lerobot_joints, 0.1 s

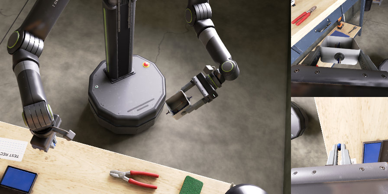R joints 21 55 74 52 -101 -52, 488 -573 108, 0 0 -100, 69 -72 0, 8. L joints 29 -8 64 55 -84 79, 544 -61 45, -4 -87 -50, -95 19 -25, 85. Torso joints 855. Camera 948 -561 1117, -40 30 -87, 51 86 7
{"right_j1.pos": 21.1, "right_j2.pos": 54.5, "right_j3.pos": 73.6, "right_j4.pos": 51.8, "right_j5.pos": -100.5, "right_j6.pos": -52.1, "right_grip.pos": 7, "left_j1.pos": 28.9, "left_j2.pos": -7.7, "left_j3.pos": 64.2, "left_j4.pos": 54.8, "left_j5.pos": -84.3, "left_j6.pos": 78.9, "left_grip.pos": 77, "t1.pos": 855.4}

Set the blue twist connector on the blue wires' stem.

{"right_j1.pos": 20.6, "right_j2.pos": 54.0, "right_j3.pos": 75.6, "right_j4.pos": 51.8, "right_j5.pos": -100.8, "right_j6.pos": -54.0, "right_grip.pos": 0, "left_j1.pos": 28.8, "left_j2.pos": -7.6, "left_j3.pos": 64.3, "left_j4.pos": 54.9, "left_j5.pos": -84.3, "left_j6.pos": 78.9, "left_grip.pos": 68, "t1.pos": 855.4}
